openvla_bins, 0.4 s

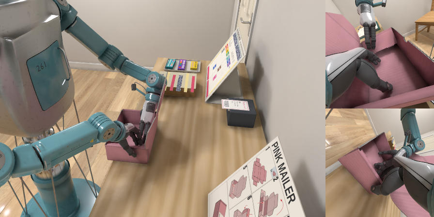R -97 143 929, 39 76 51, 15 -60 79, 40, tips 15 19 124, 21 75 125, 4 72 124. L -89 101 1053, -28 82 49, -6 -53 85, 80, tips 16 0 124, 21 -94 125, 4 -94 125. Base. Camera 1489, 1 -83 -56

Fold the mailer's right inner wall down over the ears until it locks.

126 136 129 103 155 86 47 129 133 127 128 124 128 128 125 128 128 128 128 128 128 128 207 128 128 128 128 128 128 128 128 128 128 128 128
